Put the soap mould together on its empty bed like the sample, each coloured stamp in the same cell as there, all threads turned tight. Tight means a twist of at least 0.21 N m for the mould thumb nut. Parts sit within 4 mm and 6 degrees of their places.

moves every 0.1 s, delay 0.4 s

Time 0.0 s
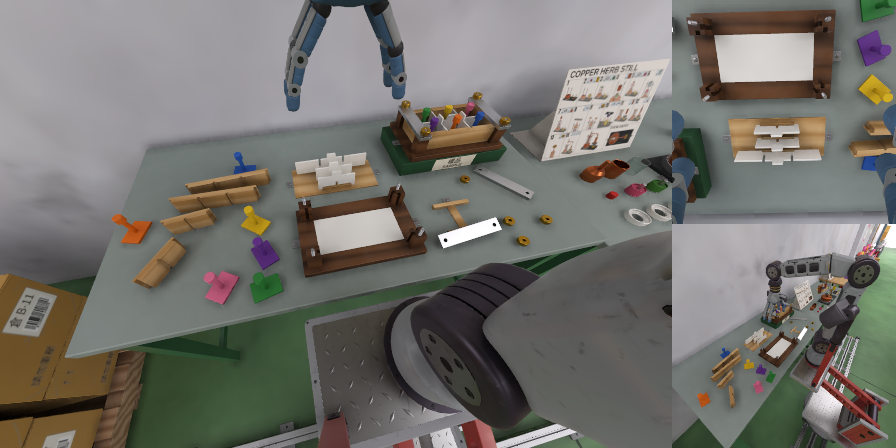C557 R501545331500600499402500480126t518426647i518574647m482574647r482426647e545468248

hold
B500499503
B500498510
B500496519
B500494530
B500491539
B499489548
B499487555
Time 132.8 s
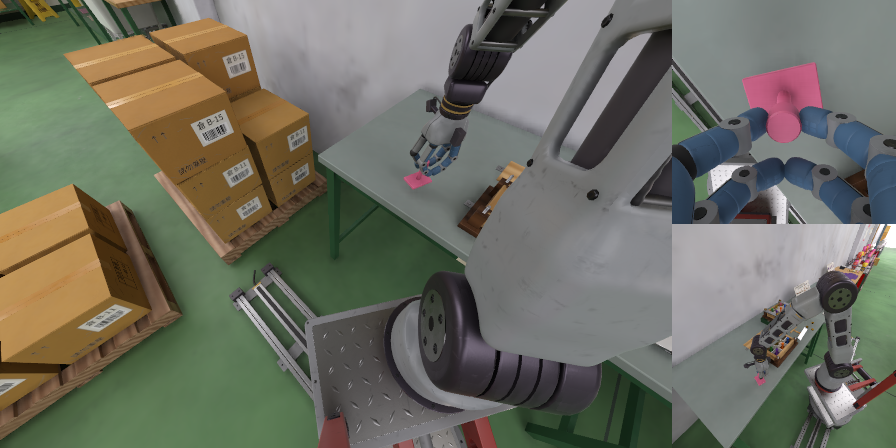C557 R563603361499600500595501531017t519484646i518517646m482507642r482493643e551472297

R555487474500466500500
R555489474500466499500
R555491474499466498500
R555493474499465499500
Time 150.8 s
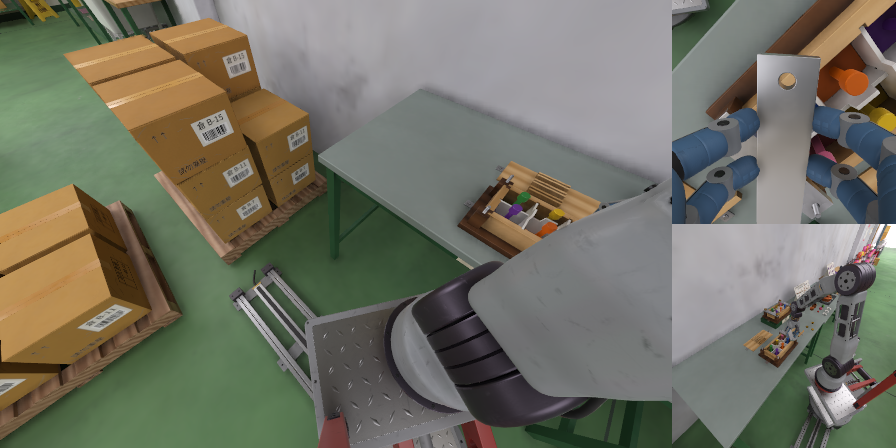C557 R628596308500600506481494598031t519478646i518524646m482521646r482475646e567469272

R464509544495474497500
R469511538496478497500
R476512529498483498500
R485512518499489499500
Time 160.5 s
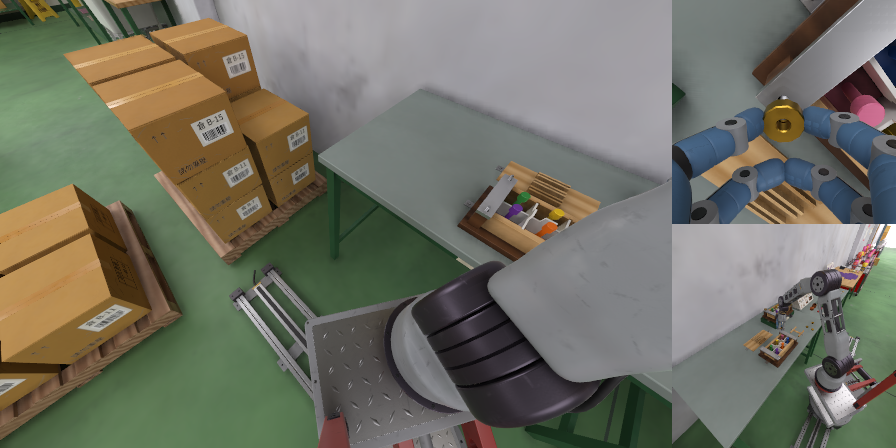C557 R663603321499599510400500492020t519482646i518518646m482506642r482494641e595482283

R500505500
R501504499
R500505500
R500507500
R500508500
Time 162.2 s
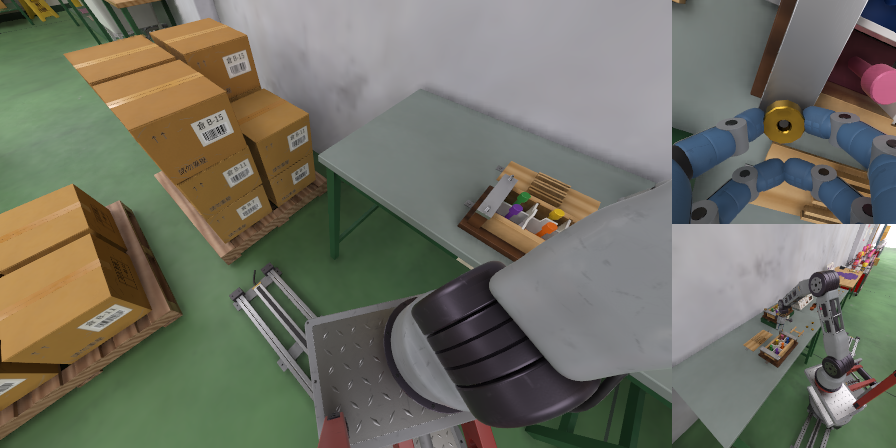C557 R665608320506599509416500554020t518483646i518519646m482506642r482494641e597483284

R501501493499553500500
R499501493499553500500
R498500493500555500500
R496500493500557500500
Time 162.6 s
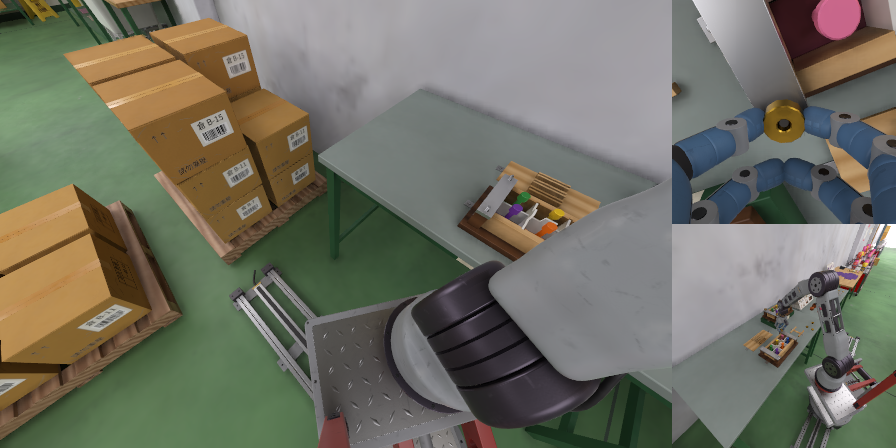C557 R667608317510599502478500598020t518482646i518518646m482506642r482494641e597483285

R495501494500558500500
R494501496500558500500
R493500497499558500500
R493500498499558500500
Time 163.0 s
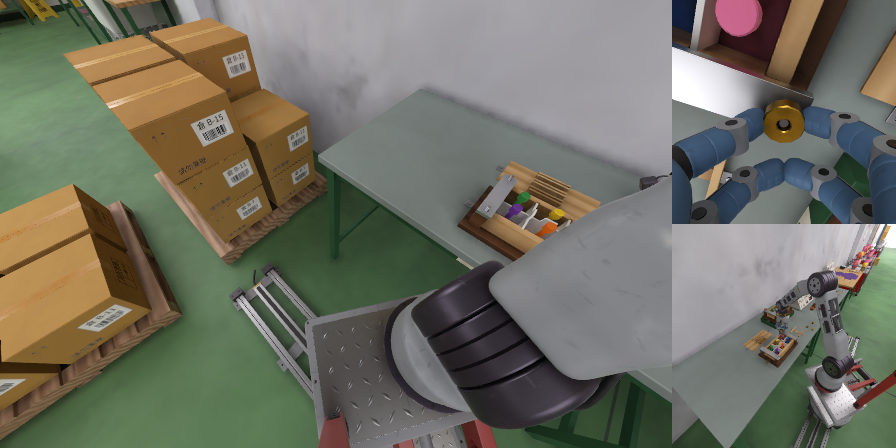C557 R666608314508599493556501583020t518482646i518518646m482506642r482494641e597484286

R493501500500557500500
R493501502500557500500
R493500504500558500500
R494500505500558500500
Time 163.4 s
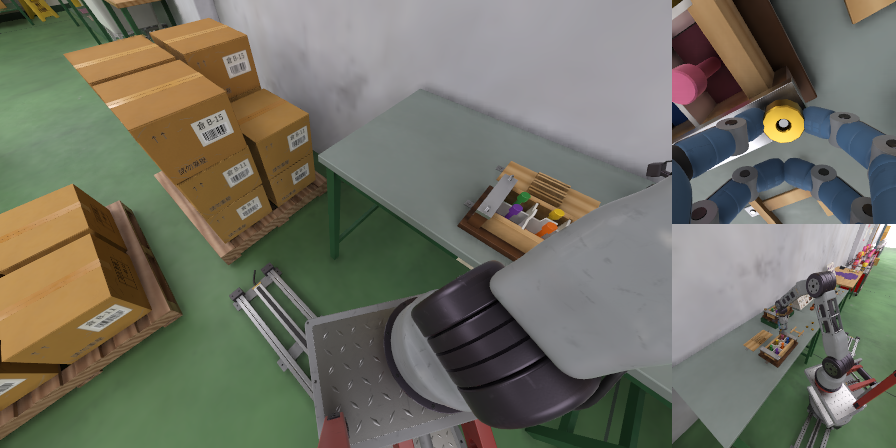C557 R663608312499599488599502510020t518482646i518518646m482506642r482494641e599485287

R496501506500558500500
R497501507500558500500
R499500507500558500500
R500500507500557500500
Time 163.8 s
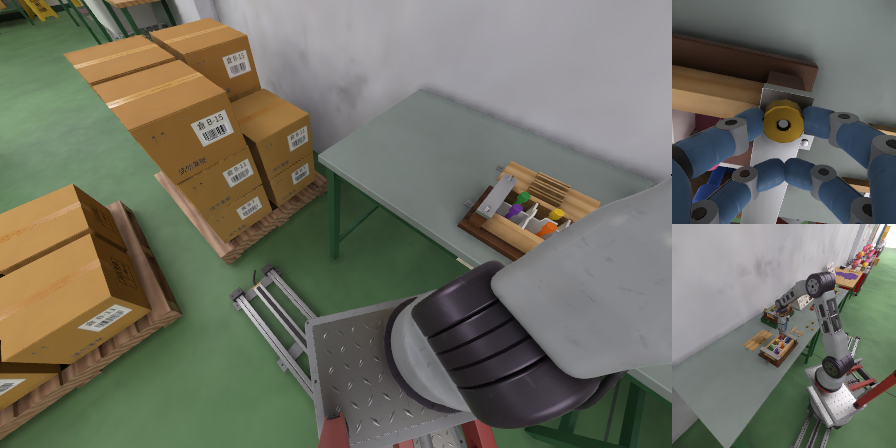C557 R660608313492599491580502440020t518482646i518518646m482506642r482494641e600486286

R502500507500557500500
R504500507500558500500
R505500506500558500500
R505500505500550500500
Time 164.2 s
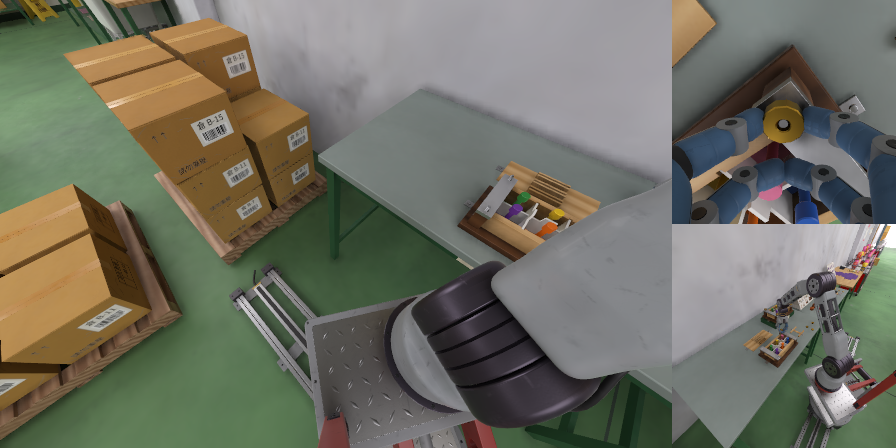C557 R659609317488599501494501400020t518482646i518518646m482506642r482494641e600486285

R504500502500529500500
hold
hold
R500500500t500515493i499479491
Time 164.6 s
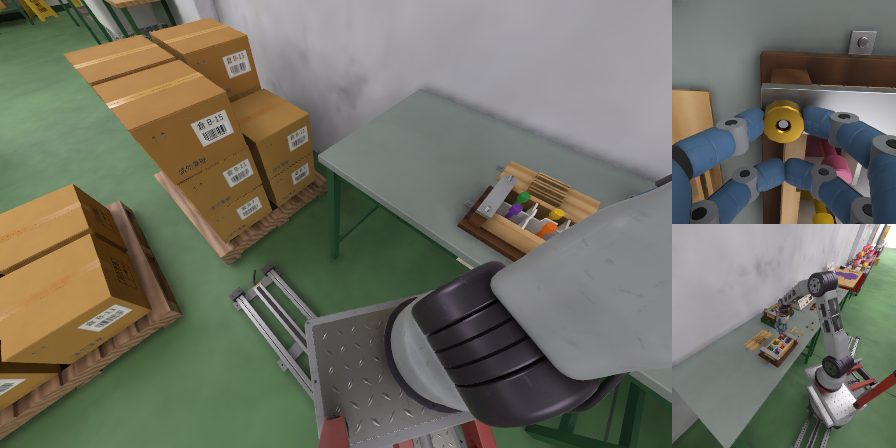C557 R660609320492599509427500431020t518482646i518518646m482506642r482494641e599485284

R500501500500498500500t500507497i500490497m500496498r500504498
R500500500t500499500i500500501m500500501r500500501
R500500499500497500500i500501500m500501500r500499500
R499500499500491500500t500499500
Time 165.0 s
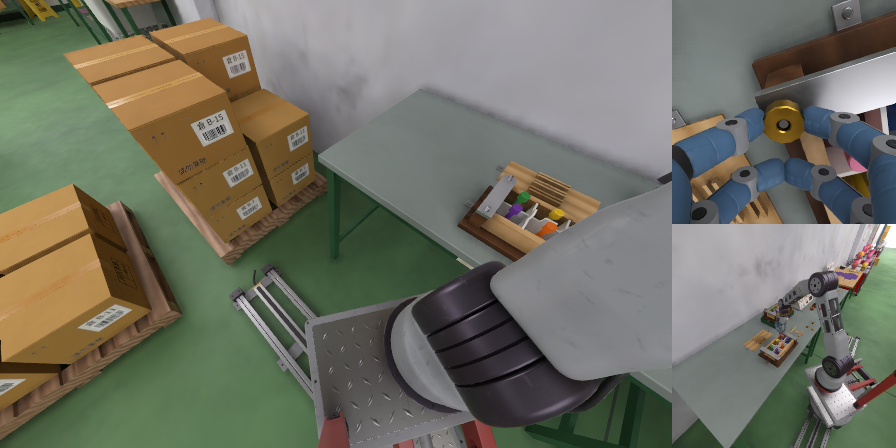C557 R661609320495599510412500452020t518482646i518518646m482506642r482494641e599484284

R498500499500482501500t500499500i500500499m500501499r500499499
R497499497500466501500t500498500i500501500m500502500r500498500
R496499495500450500500t500494500i500505500m500508501r500492501
R497499493500443500500t500493500i500506500m500513503r500487503
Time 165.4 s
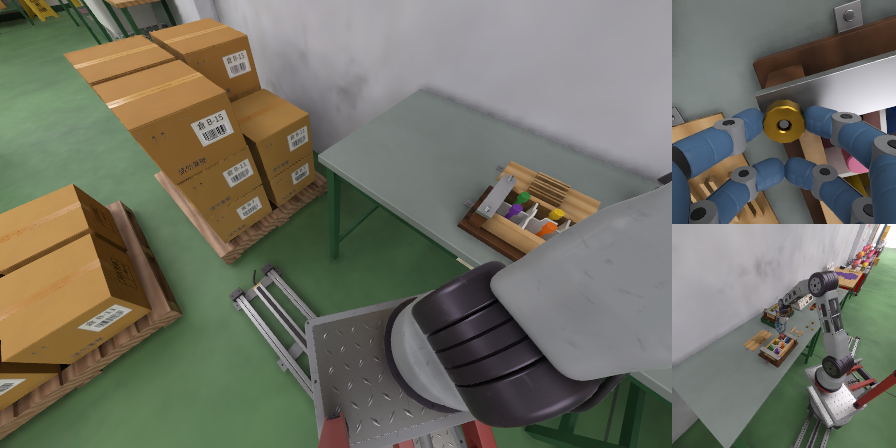C557 R661608320494599510414500448024t518481646i518521647m482507642r482493642e599484284

R497500493500442500500t500495500i500504500m500514504r500487504
R499500493500442500500t500499500i500501500m500511503r500489503
R501500493500442500500t500501500
R503500493500442500500m500504501r500496501
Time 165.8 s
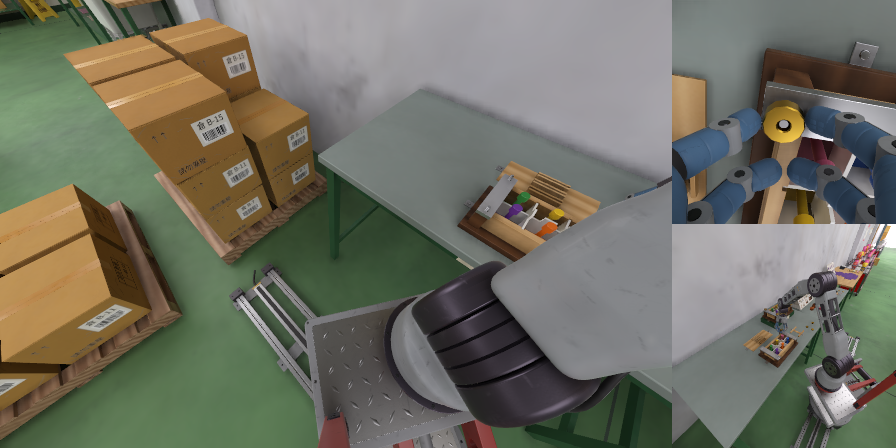C557 R659608318488599504467500406033t518475646i518524647m482513643r482486643e600486285

R504500493500442500500
R505500494500443500500
R506500496500443500500
R507500498500442500500
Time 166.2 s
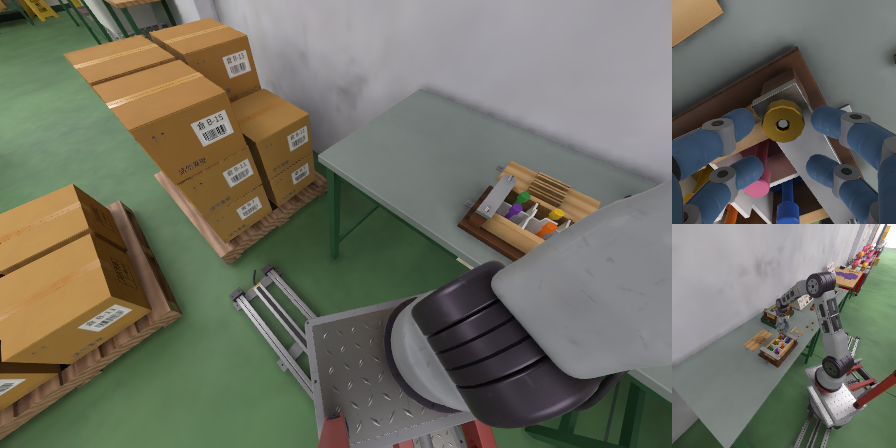C557 R659608315488599495541500409036t518474646i518526647m482524646r482476646e600486286

R508500499500442500500
R508500501500442500500
R507500502500442500500
R506500504500442500500
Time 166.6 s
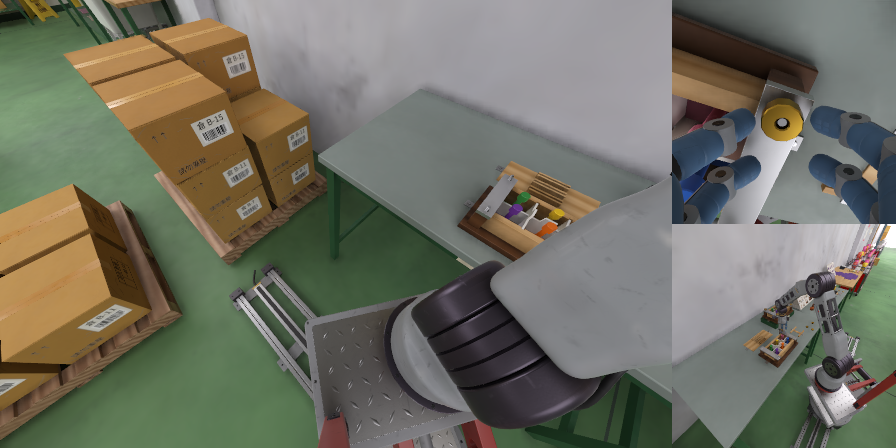C557 R662608312496599488596501473036t518474646i518526647m482525646r482475646e599486287

R506500505500442500500
R504500506500444500500
R503500506500447500500
R502500507500448500500
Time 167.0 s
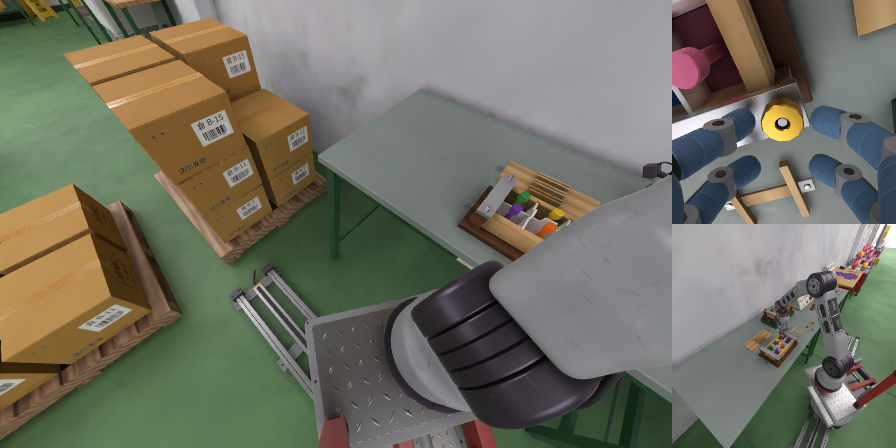C557 R666608313507599491576501565036t518474646i518526647m482525646r482475646e597484286

R500500507500449500500
R498500506501449500500
R497500506501449500500
R497500506500449500500
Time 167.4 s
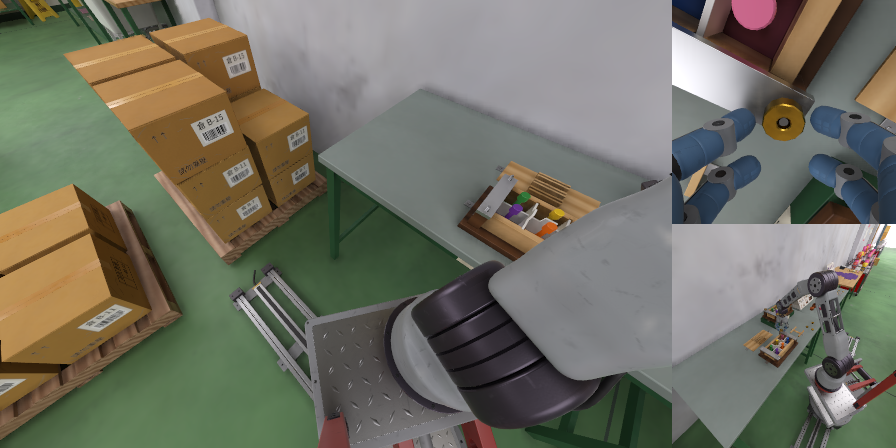C557 R667608316511599498515501599036t518474646i518526647m482525646r482475646e597484286

R496500505500448500500
R495500504500447500500
R493500503500446500500
R493500502500448500500
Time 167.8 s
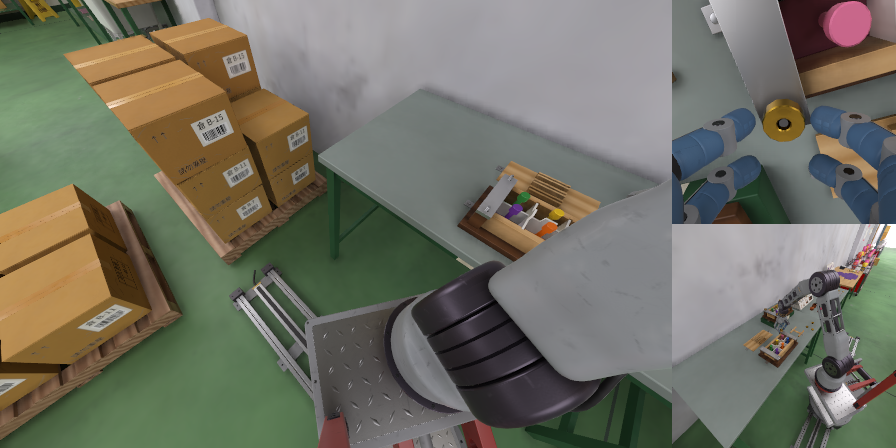C557 R666608319508599508435500576036t518474646i518526647m482525646r482475646e597483284

R496500500500466500500
R499500500500487500500
hold
hold
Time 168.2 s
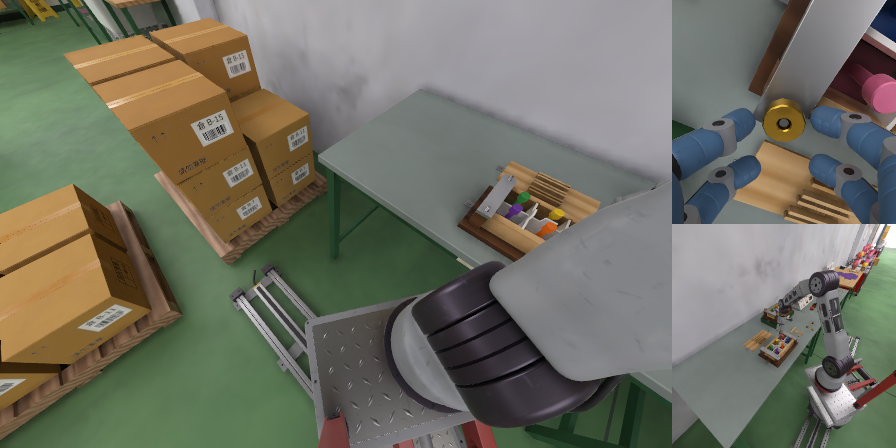C557 R663608321500599512400499507036t518474646i518526647m482525646r482475646e598484284

Rt500503500i500497500m500497500r500503500
R499500500500501500500t500506500i500493500m500494500r500506500
R499500500500502500500t500509500i500495500m500491500r500509500
R500500500t500505500i500495500m500495500r500505500
R501500500500501500500t500499500i500499500m500495500r500505500
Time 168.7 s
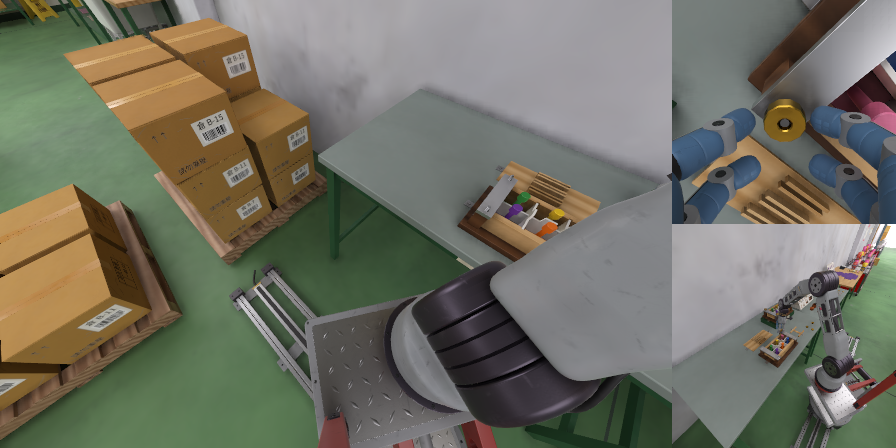C557 R663608321499599512400499495035t518475646i518525647m482525646r482475646e598484284

R500500500500503500500t500504499i500493498m500496499r500504499
R501500500500511500500t500511496i500484494m500487495r500513495
R503500500500521500500t500518493i500476489m500480490r500520490
R505500499500535500500t500518493i500475489m500481491r500519491
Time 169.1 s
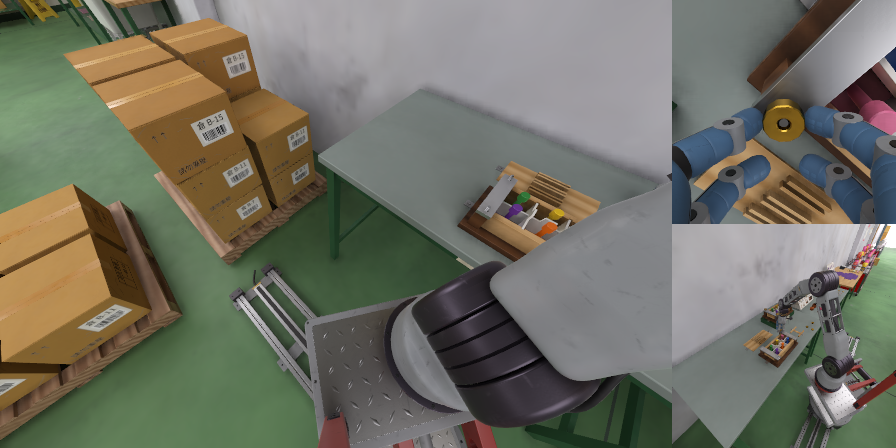C557 R663608321499599512400499497026t518480647i518521647m482518646r482483646e598484284

R506500498500546500500t500518493i500474489m500487494r500513494
R506499496500551500500t500516494i500477491m500491496r500509496
R505499495500553500500t501517493i500474489m500489495r500511495
R504500495500553500500
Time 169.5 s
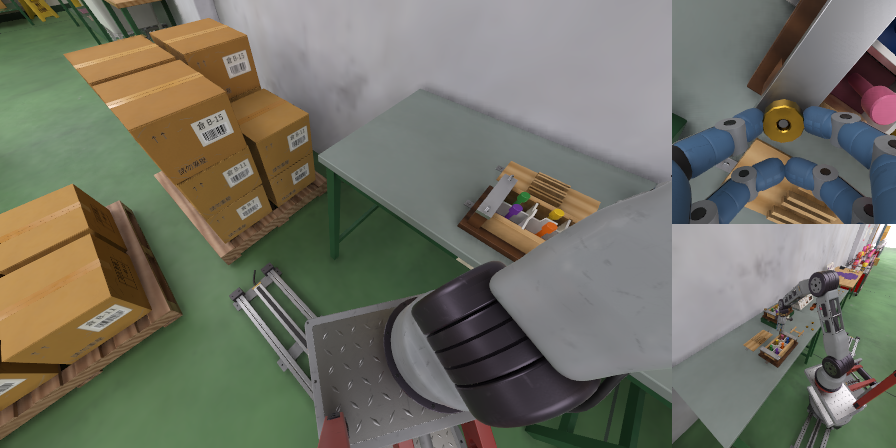C557 R664608321501599511402499520022t518482646i518519646m482506642r482494642e598484284

R503500494500552500500
R502500493500552500500t500517493
R501500493500553500500t500516494i500477491m500491496r500509496
R499500493500553500500t500517493i500474489m500489495r500511495
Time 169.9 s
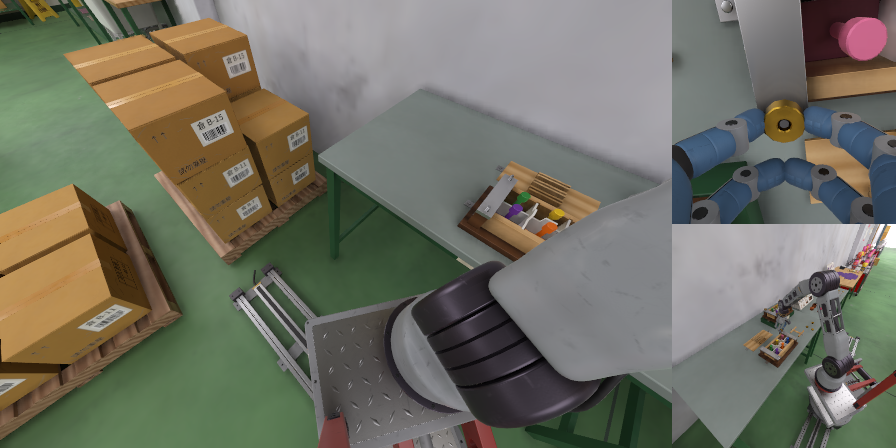C557 R666608319509599507444499583021t518482646i518519646m482506642r482495642e597483284

R498500494500554500500
R496500494500555500500t500513495i500480492m500494497r500506497
R495500495500556500500t500511496i500484495m500497499r500502499
R494500496500558500500t500512495i500481493m500495498r500505498
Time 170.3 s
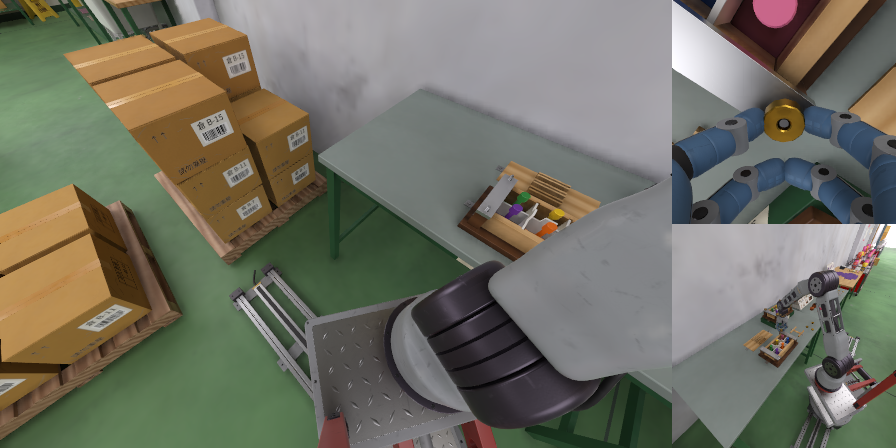C557 R667608315511599497528500596021t518482646i518519646m482506642r482494642e596483285

R493500497500558500500t500514495i500479492m500492497r500508497
R493500498500558501500t500509497i500486496m500499500r500501500
R493500500500558501500
R493500502500558500500t500511496i500484495m500497499r500503499
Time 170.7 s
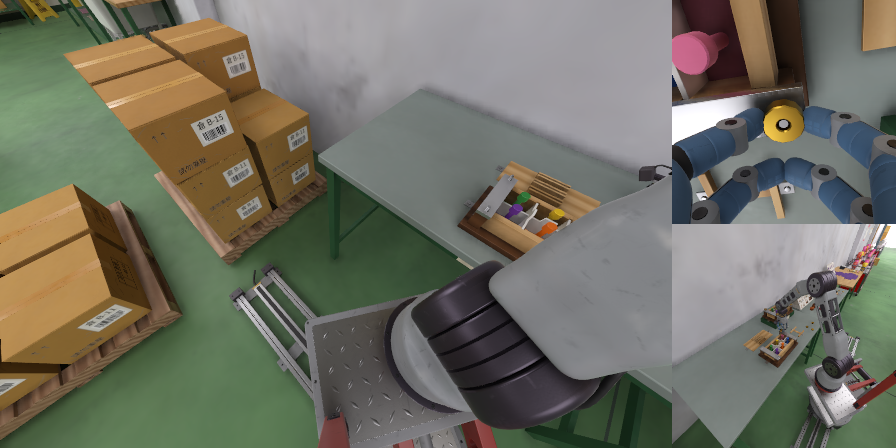C557 R665608313506599490585500553022t518482647i518519646m482506642r482494642e597484286

R493500503500557500500t500514495i500482493m500494497r500506497
R494500504500557500500t500515494i500479492m500492496r500509496
R495500506500558500500t500517493i500477490m500490495r500510495
R497500507500558500500t501515494i500479492m500492496r500508496
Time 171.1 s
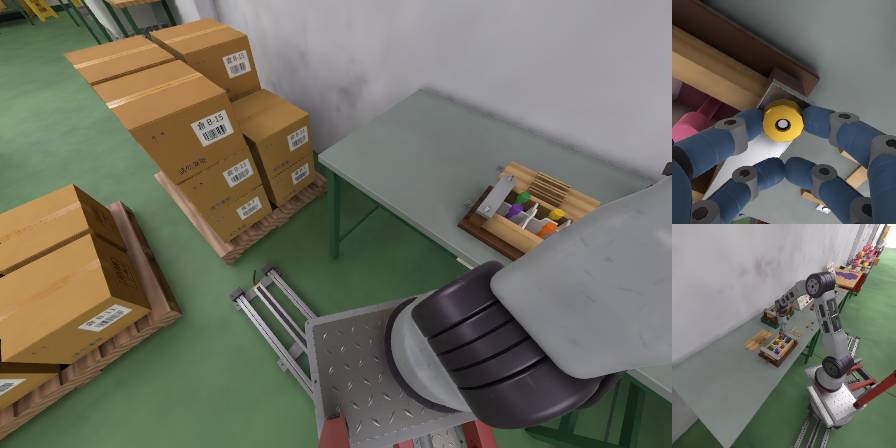C557 R662608313495599488595501469022t518481647i518519647m482507643r482493643e599486287

R498500507500557500500t501513495i500482493m500495498r500505498
R500500507500557500500t501515494i500480492m500493497r500507497
R502500507500558500500t500516493i500477490m500490495r500509495
R503500507500558500500t500511496i500484495m500497499r500503499
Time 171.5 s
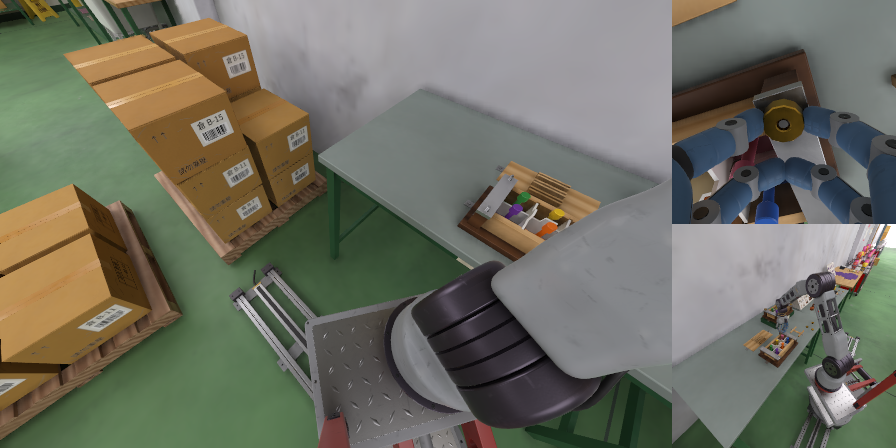C557 R659608315488599495538500408021t518482647i518519647m482506643r482494642e600486286

R504500506500557500500t500509497i500487496m500499500r500501500
R505500505500552500500t500511496i500484495m500497499r500503499
R504500503500531500500t500513495i500482493m500494497r500506497
R501500501500511500500t500511496i500484494m500497498r500503498
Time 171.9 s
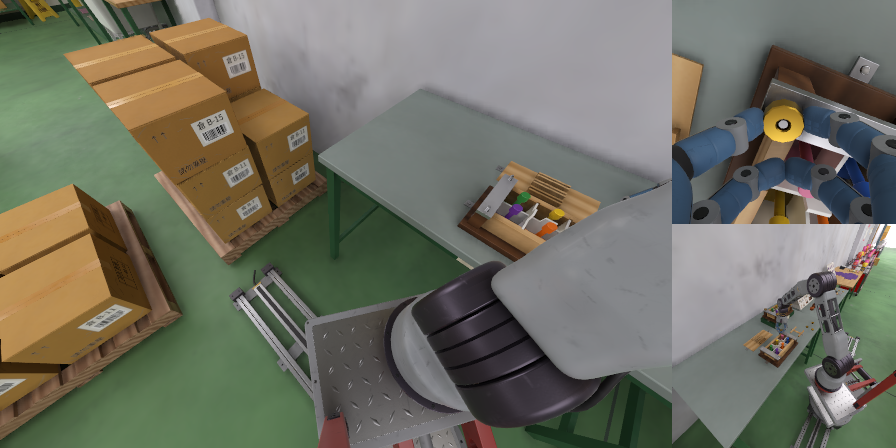C557 R659609318489599505454500411021t518482647i518519647m482506643r482494642e600486285

Rt500509497i500487496m500500499r500500499
R500500500t500508497i500488496m500501500r500499500
Rt500506498i500492497
R500500500500499500500t500502499i500497499m500499500r500501500
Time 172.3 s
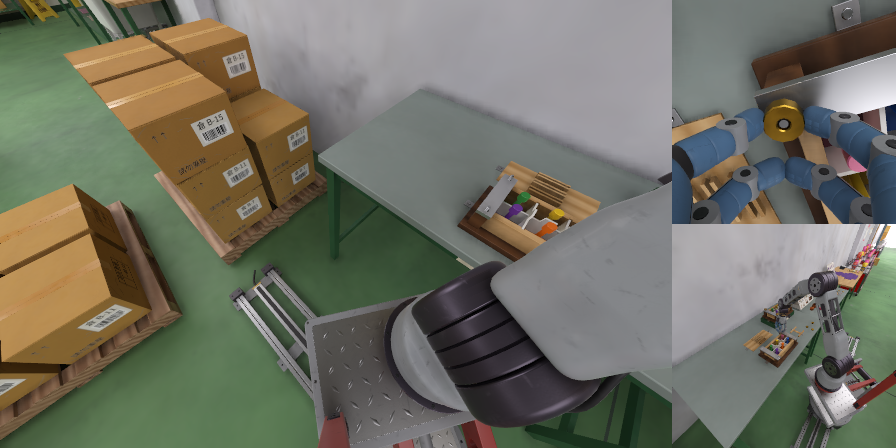C557 R661609320493599510412499452022t518482647i518519647m482506643r482494643e599485284

R500500500500498500500t500499500i500499500m500499500r500501500
Ri500501500m500500499r500500499
R500500500500497500500t500499500m500501500r500499500
R499500499500491500500i500501500
R498501498500481500500t500497500i500503500m500504501r500496501
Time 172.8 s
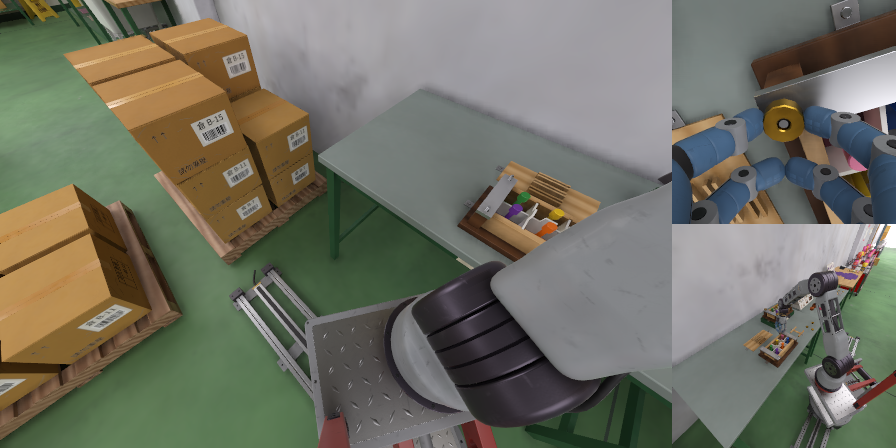C557 R661608320494599510412499452023t518481647i518520647m482508643r482493643e599485284

R497500497500464500500t500493499i500507499m500512502r500488502
R496500495500449500500t500493500i500505500m500514503r500486503
R496500493500443500500t500497500i500502500m500513503r500487503
R497500493500442500500t500501500r500492502
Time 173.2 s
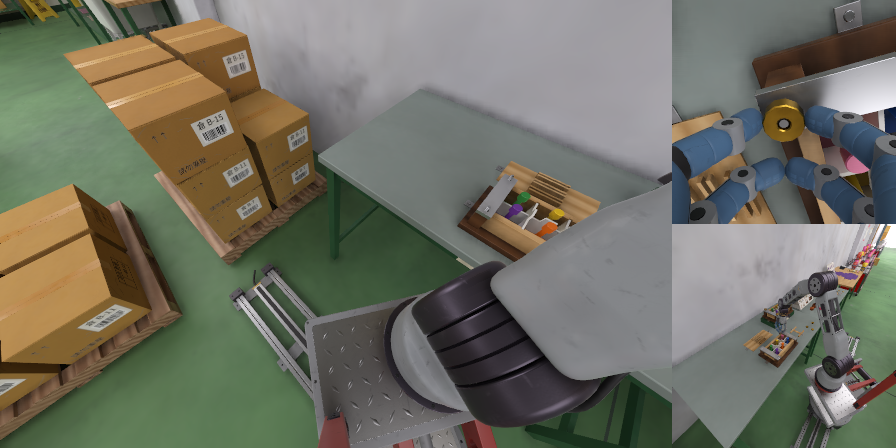C557 R661608320492599510418499443027t518479647i518522647m482508643r482492643e599485284

R499500493500442500500m500505501r500495501
R501500493500442500500
R503500493500441500500
R505500493500441500500
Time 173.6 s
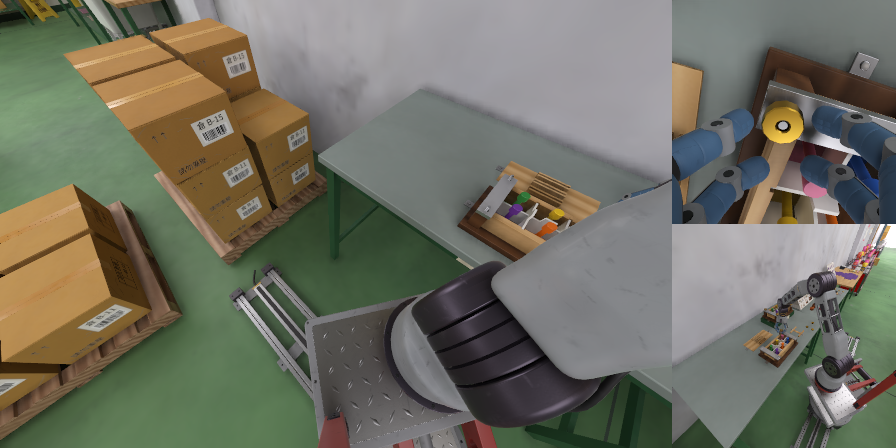C557 R659609317488599502479500402038t518473647i518526647m482522646r482478646e600486285

R506500494500442500500
R506500496500442500500
R507500498500442500500
R507500500500442500500
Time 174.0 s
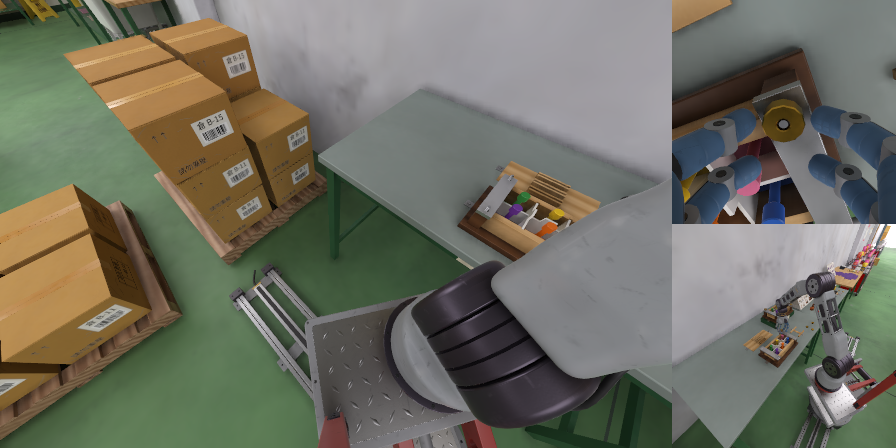C557 R659609314489599493553500415035t518474647i518526647m482525646r482475646e600486286

R507500501500442500500
R507500502500442500500
R507500504500442500500
R506500505500442500500
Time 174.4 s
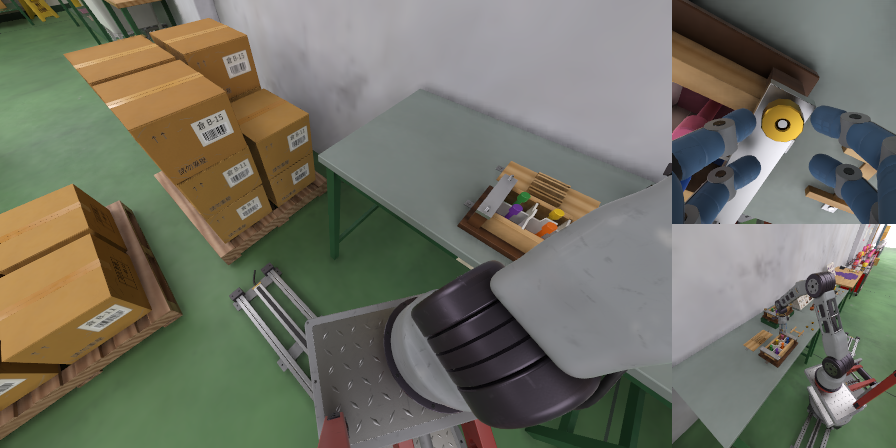C557 R662609312498599488599501486035t518474647i518526647m482525646r482475646e599486287

R504500506500444500500
R502500507500446500500
R501500507500447500500
R500500507500448500500
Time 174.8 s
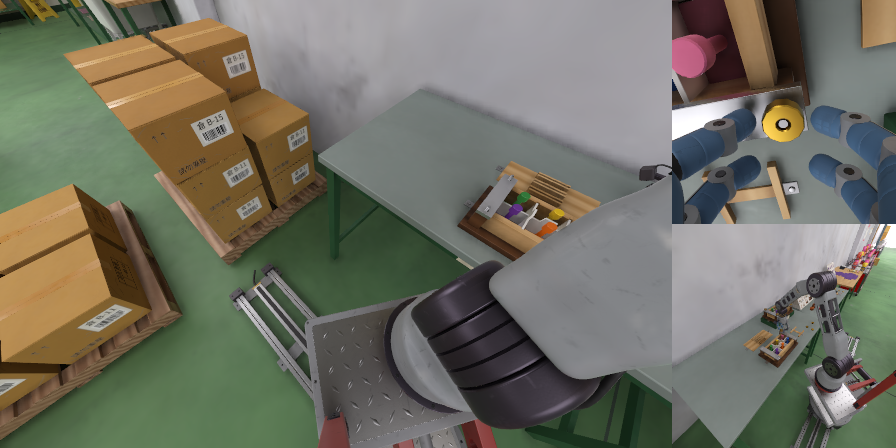C557 R666609313507599491574501567035t518474647i518526647m482525646r482475646e597484286

R499500506500449500500
R497500506500450500500
R496500505500449500500
R495500504500448500500
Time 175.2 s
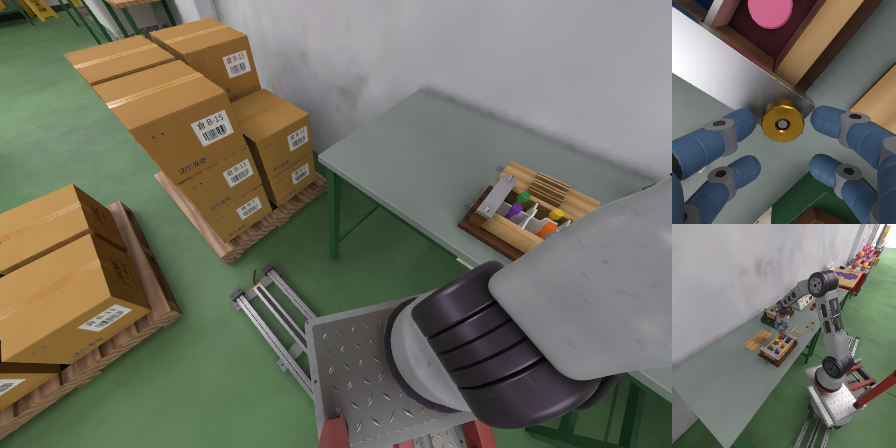C557 R667609317511599501491500600035t518474647i518526647m482525646r482475646e596483285

R495500504501452500500
R497500503501471500500
R499500501500490500500
hold
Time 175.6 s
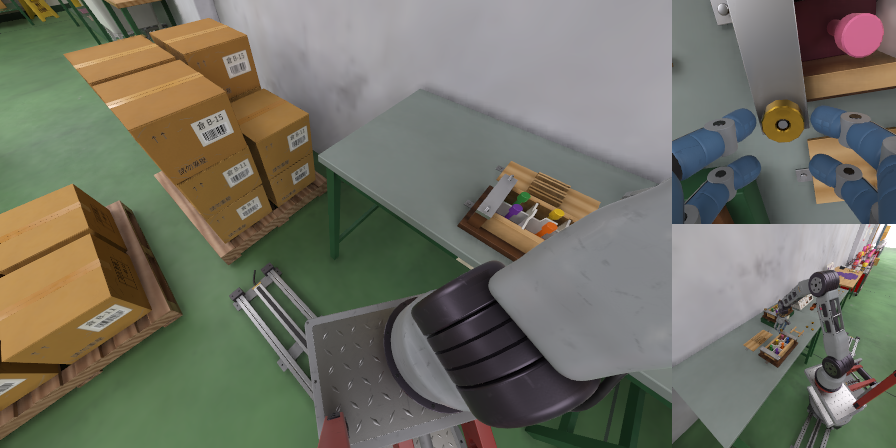C557 R666609320507599508425500566035t518474647i518526647m482525646r482475646e597483284

hold
Rt500502500i500497499m500498500r500502500
R500500500500501500500t500505500i500494499m500495500r500505500
Rt500509500i500494500m500491500r500509500
